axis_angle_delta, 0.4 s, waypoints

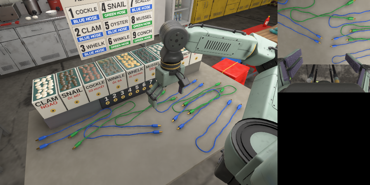R 538 -4 200, 0 0 -100, 0 -100 0, 120. Base. Camera 213 266 608, 68 -31 -67, -47 -88 -6

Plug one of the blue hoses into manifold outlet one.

position: 0.1 0.6 -0.9; rotation: 0.00 -0.04 1.00 20.5; gripper: 8.0
base: 0.0 0.0 0.0
